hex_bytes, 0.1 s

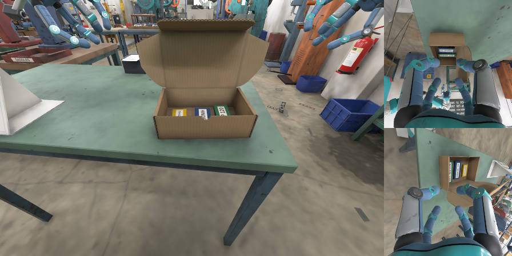R 276 41 358, -62 79 -3, -58 -43 69, 48, tips 0 -31 123, 30 0 123, 0 30 123, -31 0 123. L -201 37 351, 61 79 3, -59 43 68, 46, tips 0 30 123, 29 0 123, 0 -30 123, -30 0 123. Base. Head 0 40. Camera 269, 0 64 77, 100 0 0

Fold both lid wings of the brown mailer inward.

76D8CB83E8008008009EC80080080080080080080080080080080080075687384C800800800A00800800800800800800800800800800800800800800800800800
